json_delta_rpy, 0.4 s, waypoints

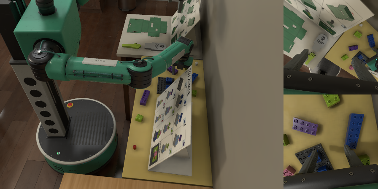R 697 -5 60, 1 3 -100, 95 -32 0, 67. L 665 272 324, -1 0 -100, 35 -94 0, 110. Camera 485 -1036 1061, 0 66 -75, 100 0 0

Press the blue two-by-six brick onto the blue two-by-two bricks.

{"right": {"position": {"x": 61.8, "y": 8.7, "z": -6.3}, "rotation": {"roll": 1.9, "pitch": -1.4, "yaw": -15.2}}, "left": {"position": {"x": -0.1, "y": 0.0, "z": 0.0}}}
